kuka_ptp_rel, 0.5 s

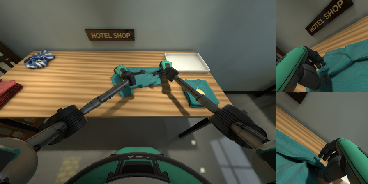R joints 45 25 -47 65 -12 -28 63, 720 -190 831, 53 0 -85, 85 0 53, 28, tips 15 25 124, 21 68 125, 4 69 125, -13 69 122, -28 71 109. L joints 45 12 -55 71 -28 -75 85, 653 122 837, 43 24 -87, -75 -44 -50, 28, tips 15 -26 125, 21 -68 126, 4 -68 125, -13 -69 122, -28 -71 109. Torso joints 278. Base. Head 0 48. Camera 117 0 1323, 60 0 -80, 0 -100 0

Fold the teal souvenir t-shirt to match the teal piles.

R: PTP_REL {A1 -1.12, A2 7.86, A3 -1.87, A4 11.21, A5 11.06, A6 -6.61, A7 -4.53}
R: GRIP(35.0)
R: SET_thumb({thumb_x -0.1, thumb_y -3.7, thumb_z 0.0})
R: SET_index({index_x 0.0, index_y 3.7, index_z 0.0})
R: SET_middle({middle_x 0.0, middle_y 3.9, middle_z 0.0})
R: SET_ring({ring_x 0.0, ring_y 3.9, ring_z 0.0})
R: SET_little({little_x -0.1, little_y 3.8, little_z 0.0})
L: PTP_REL {A1 -3.84, A2 3.90, A3 -0.31, A4 13.86, A5 4.00, A6 -7.31, A7 -4.38}
L: GRIP(34.3)
L: SET_thumb({thumb_x -0.2, thumb_y 4.3, thumb_z -0.1})
L: SET_index({index_x 0.0, index_y -3.9, index_z 0.0})
L: SET_middle({middle_x 0.0, middle_y -3.9, middle_z 0.0})
L: SET_ring({ring_x 0.0, ring_y -3.6, ring_z 0.1})
L: SET_little({little_x -0.1, little_y -3.8, little_z 0.0})
